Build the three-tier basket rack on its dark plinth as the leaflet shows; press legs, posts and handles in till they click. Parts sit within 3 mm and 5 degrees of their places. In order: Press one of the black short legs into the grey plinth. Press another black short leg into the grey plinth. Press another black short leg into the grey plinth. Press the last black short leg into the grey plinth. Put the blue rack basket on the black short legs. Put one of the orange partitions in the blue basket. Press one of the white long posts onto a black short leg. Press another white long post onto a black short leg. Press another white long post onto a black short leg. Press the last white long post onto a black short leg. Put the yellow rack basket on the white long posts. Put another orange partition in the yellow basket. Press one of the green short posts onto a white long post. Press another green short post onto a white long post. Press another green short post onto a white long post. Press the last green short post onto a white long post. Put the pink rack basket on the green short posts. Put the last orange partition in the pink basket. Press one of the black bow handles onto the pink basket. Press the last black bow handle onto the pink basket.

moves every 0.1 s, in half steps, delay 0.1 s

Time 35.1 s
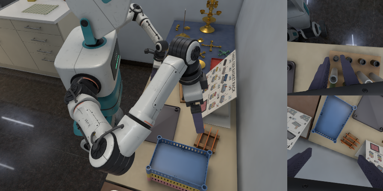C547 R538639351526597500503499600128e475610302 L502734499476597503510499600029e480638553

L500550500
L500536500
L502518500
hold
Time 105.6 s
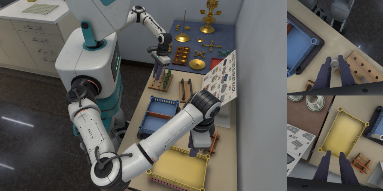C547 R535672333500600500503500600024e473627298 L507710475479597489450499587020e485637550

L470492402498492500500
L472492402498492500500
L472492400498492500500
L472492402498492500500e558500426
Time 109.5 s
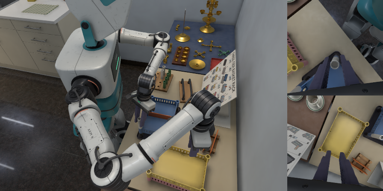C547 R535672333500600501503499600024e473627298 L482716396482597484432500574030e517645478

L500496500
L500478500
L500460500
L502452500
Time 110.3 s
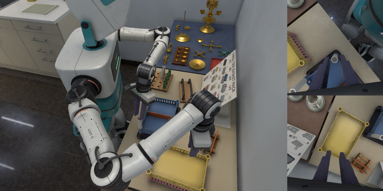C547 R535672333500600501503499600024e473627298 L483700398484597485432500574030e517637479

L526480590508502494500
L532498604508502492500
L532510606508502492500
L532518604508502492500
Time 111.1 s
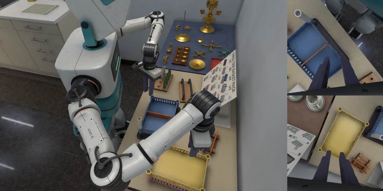C547 R535672333500600501503499600024e473626298 L497701440495600494434501575030e512632516

L532516604508502492500e446494586
L534516604508502492500
L534514604508502492500
L532516604508500492500
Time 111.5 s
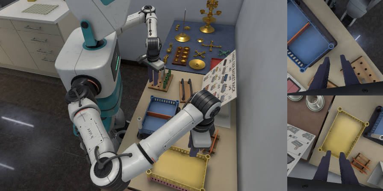C547 R535672333500600501503499600024e473626298 L506704466501600500435500576030e496632540

L532516604510500492500
L532516604510502492500
L534516606508502490500
L534516606508500490500
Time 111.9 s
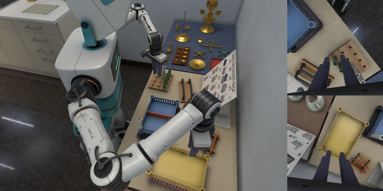C547 R535672333500600501503499600024e473626298 L513708489507600506436500577030e479634554

L532516604508500492500
L532522600508502492500
L530528596508502492500
L522536572508502492500
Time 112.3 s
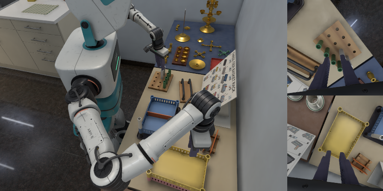C547 R535672333500600501503499600024e473626298 L520712508513599510436500577030e467635559

L514538544506500494500
L508524518
L504508504
hold
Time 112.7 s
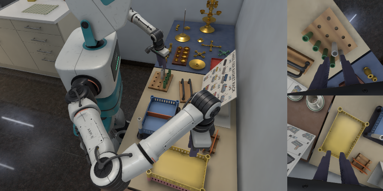C547 R535672333500600501503499600024e473626298 L523718517516598513437500577030e461636561

hold
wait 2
L498526500500502500500
L498550500
L498558500e514508496
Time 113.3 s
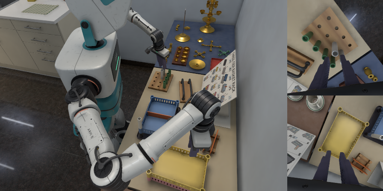C547 R535672333500600501503499600024e473626298 L523720517516598513437500578030e462636561

L500556500e516504496
L502544500
L500532500
L498518500
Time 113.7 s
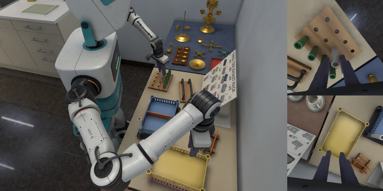C547 R535672333500600501503500600024e473627298 L523733517516598513437500578030e466638560

hold
hold
L500500500500500500470
hold
hold
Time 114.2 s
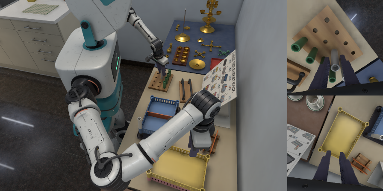C547 R535672333500600501503499600024e473627298 L522735517516598513437500578030e466639560

hold
hold
hold
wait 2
L500480500
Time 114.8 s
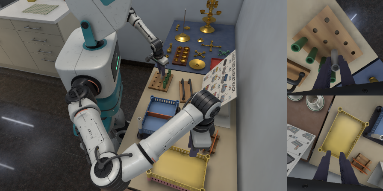C547 R535672333500600501503500600024e473627298 L522735517516598513437500578019e466639560

L500460498
L500446496
L502438492
L508432474
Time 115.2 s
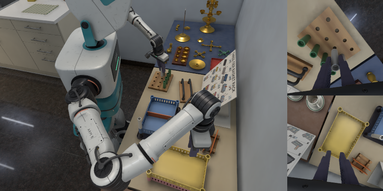C547 R535672333500600500503500600024e473627298 L522723516516598513437500578019e463636561

L514430452500498500500
L518444430
L522462416500498500500e586490462
L526478408500498500500e594492452
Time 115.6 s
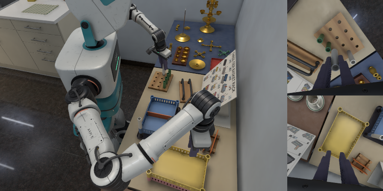C547 R535672333500600500503500600024e473627298 L525712504516598513436500577019e470635558

L526486406500498500500e594492444
L524488404500498500500
L524488404498498500500
L524490404498498500500
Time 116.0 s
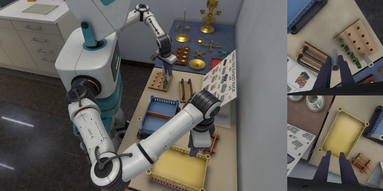C547 R535672333500600500503500600024e473627298 L530709483516598514435499576019e491633545

L526490406
L526488406500498500500
L526488404e556494416
L524490406498498498500e546494412
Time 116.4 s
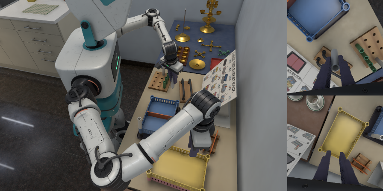C547 R535672333500600500503500600024e473626298 L536706459515598515434499575019e509633522

L524492412498498498500e538498418
L518500428e526504434
L512508448498498500500e516506452
L506508474e508502476
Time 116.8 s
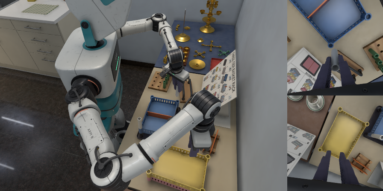C547 R535672333500600500503500600024e473626298 L540705444515598514433499574019e514633509

hold
L502500500
hold
L500504500
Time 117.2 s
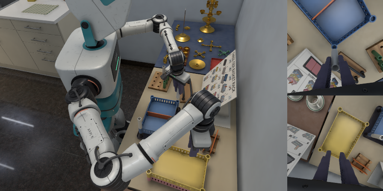C547 R535672333500600500503500600024e473627298 L540706442515598514432500574019e515633506

L500518502
L502532502
L502532502500500498500
L500526500
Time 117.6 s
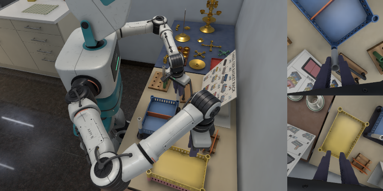C547 R535672333500600501503500600024e473627298 L541711443515598514432500573019e515635506

L500524500
L500524500
L498526500
L498526500
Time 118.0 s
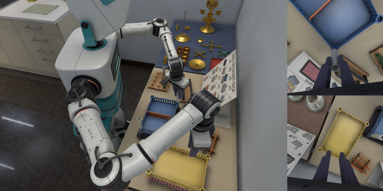C547 R535672333500600501503500600024e473627298 L541715443516598514432500574019e515638506

L498526502
hold
hold
hold
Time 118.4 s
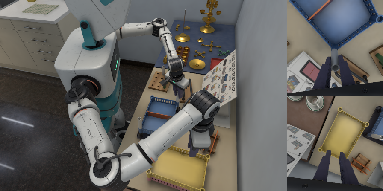C547 R535672333500600501503499600024e473627298 L541716443516598514432500574019e515639506

L500514502
L500506500500502500510
L500502500
L500502500500500500500
hold
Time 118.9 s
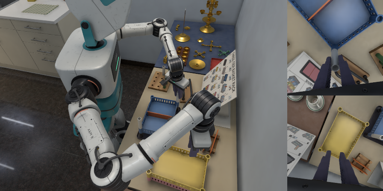C547 R535672333500600500503500600024e473627298 L541716443516598514433500574019e515639506

hold
hold
L500496500
L500480500
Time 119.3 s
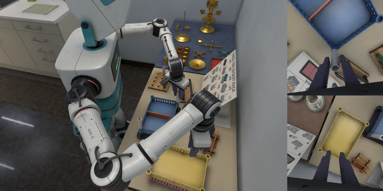C547 R535672333500600501503499600024e473627298 L541716443515598514432500574029e515639506

L502462500
L500456500e500474504
L500454500e502470500
L500448502
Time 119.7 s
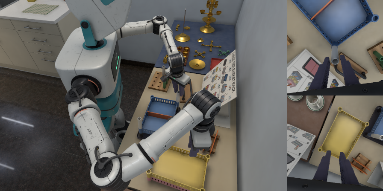C547 R535672333500600501503499600024e473626298 L541708443516598514433500574029e515635506

L498444508500502502500
L494440532498506504500
L488446558496508504500
L484476578496510504500
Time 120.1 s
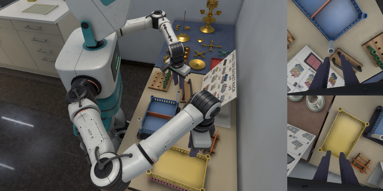C547 R535672333500600501503499600024e473627298 L540695447514598512435500576029e514629510

L482508588496510506500
L482526592496510506500e448514588
L482530594496510506500e440508584
Re500500500 L482530594498510506500
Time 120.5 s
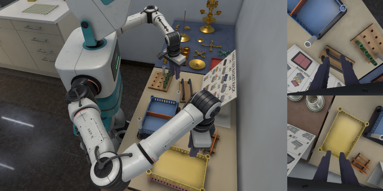C547 R535672333500600501503499600024e473627298 L536698469511599507442501581029e501630534

L482530592498508506500
L482530592498508506500
L482534594498510506500
L482530592496510506500
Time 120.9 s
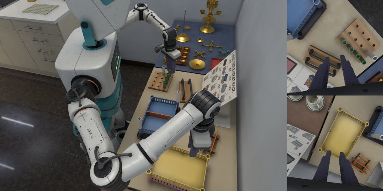C547 R535672333500600501503499600024e473626298 L533704487508600505447500585029e490632546

L480530592498510506500
L482530594498508506500
L482532594498508506500
L482532592498510504500
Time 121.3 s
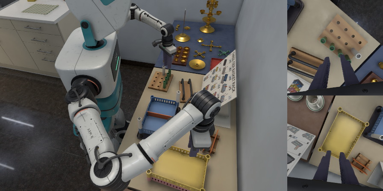C547 R535672333500600501503499600024e473626298 L529710508504600502453500588029e473635557

L484534584498510504500
L486532568500508504500
L490528548500506504500
L496518524
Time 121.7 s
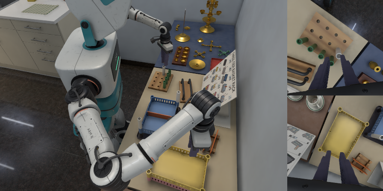C547 R535672333500600501503499600024e473626298 L526718525501600500459500591029e462636561

L500506506
hold
hold
hold
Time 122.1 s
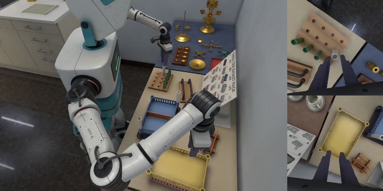C547 R535672333500600501503499600024e473626298 L526719527500600500459500591029e461636561

L500524498
L500548498500498500500
L500560500
L500556500
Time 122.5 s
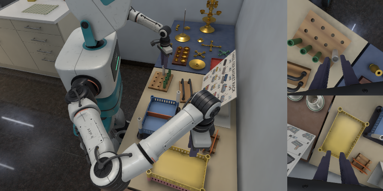C547 R535672333500600501503500600024e473626298 L526726526500600500459500591029e462637561

L500546500
L500532498
L500516500
hold
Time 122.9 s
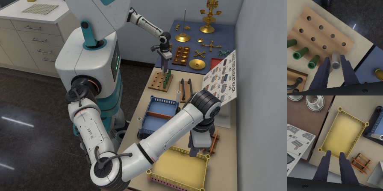C547 R535672333500600501503500600024e473626298 L526735526500600500459500591029e464640560

hold
L500500500500500500471
hold
hold
hold
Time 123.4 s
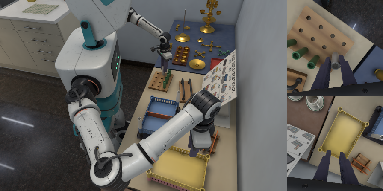C547 R535672333500600501503500600024e473626298 L526735526500600500459500591020e464640560

hold
hold
L498480500
L498460496
L494454482
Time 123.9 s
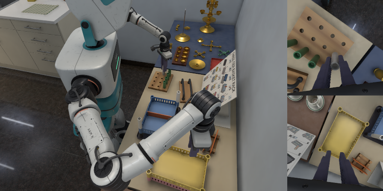C547 R535672333500600500503500600024e473626298 L525731526500600500459500591020e463639560

L488456460
L480460434e512488498
L474466416500498500500
L472470408
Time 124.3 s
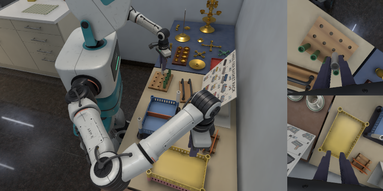C547 R535672333500600500503500600024e473626298 L522723515500600500458500591020e464637560

L472472406498498502500
L472472404498498502500
L472470404500498500500
L470472404500498500500e566496466
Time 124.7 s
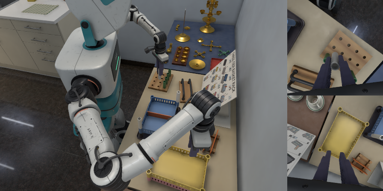C547 R535672333500600500503500600024e473626298 L515716495500600500457500590020e472637557

L470472406e570490460
L472472406498498502500
L472472406498496502500
L470474406
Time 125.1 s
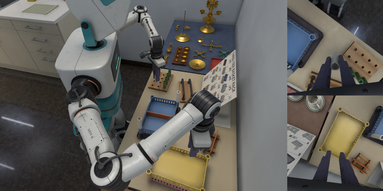C547 R535672333500600500503500600024e473626298 L508709472500600501455499589020e492636544

L472478408
L476488426498498500500
L484498446
L492502470
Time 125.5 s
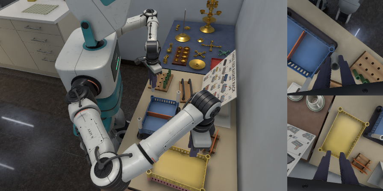C547 R535672333500600500503500600024e473626298 L503706456500600500454500589020e503636533

hold
hold
hold
L500516500
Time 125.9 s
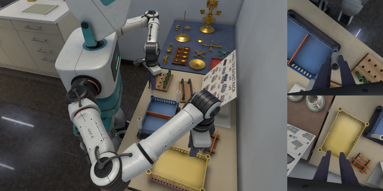C547 R535672333500600500503500600024e473626298 L502706454500600500454500589020e505637529

L500532500502500500500
L500532500
L500526500
L498522500
